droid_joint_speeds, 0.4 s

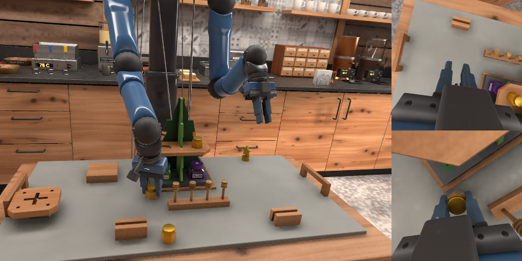R joints -10 40 33 8 -85 -149, 577 -100 42, -23 10 -97, 40 92 0, 33. L joints 6 6 123 0 -97 -3, 537 262 261, 52 5 -85, 6 -100 -2, 20. Torso joints 754. Base. Camera 1389 -180 541, -91 23 -34, 22 97 8

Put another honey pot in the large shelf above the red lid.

[0.00, -0.20, 0.63, -0.01, -0.41, 0.12, 1.00, 0.00, 0.00, 0.00, 0.00, 0.00, 0.00, 0.79, 0.000, 0.000, 0.000, 0.000]
